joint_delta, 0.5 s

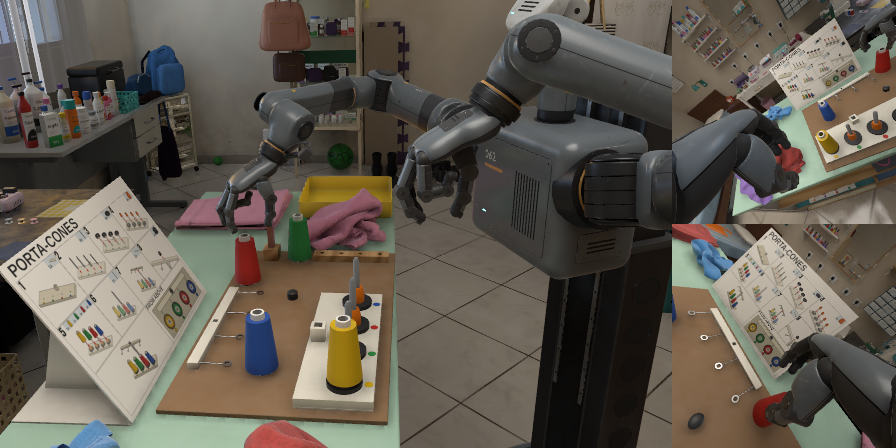R joints 57 95 -50 110 -99 58 -145, 554 -274 164, 2 1 -100, 100 3 2, 57, tips 16 10 123, 27 83 125, 6 84 125, -13 40 66. L joints 97 117 -60 127 -67 75 -156, 390 218 341, 0 0 -100, -97 24 0, 34, tips 17 -21 124, 26 -72 124, 6 -73 125, -13 -40 66. Torso joints 559. Camera 749 888 623, -29 -88 -37, -95 32 -3

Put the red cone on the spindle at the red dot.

R457528487467509447475501t500499500i500500500m500500500r500500500 L500501500500500500500500t500500500i500500500m500500500r500500500
